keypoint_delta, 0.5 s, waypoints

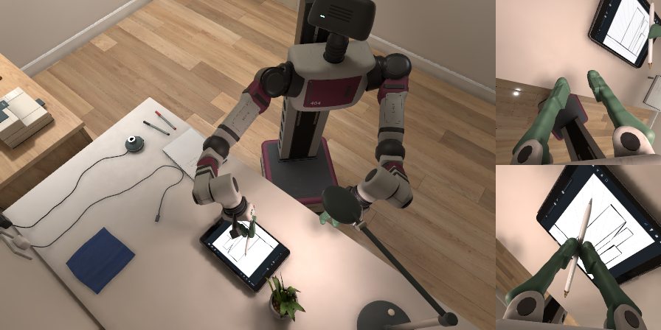R -11 965 324, 28 92 -27, -92 34 18, 6. L 236 927 348, -45 88 -16, -89 -45 5, 30. Camera 1062, -1 86 50, 100 1 0

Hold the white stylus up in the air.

R625490472548473505564477500 L502500501497498499497499499
